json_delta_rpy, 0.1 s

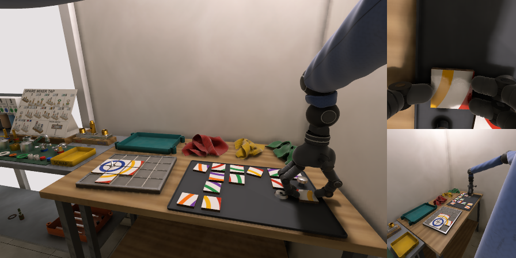R 832 -589 14, 0 0 -100, -39 92 0, 46, tips 0 -35 159, 15 34 160, -15 34 160. Base. Camera 225 -571 390, 79 54 -29, 56 -83 -1

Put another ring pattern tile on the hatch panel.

{"arm": {"position": {"x": -0.3, "y": 0.4, "z": 1.2}, "grip": 0.20}}
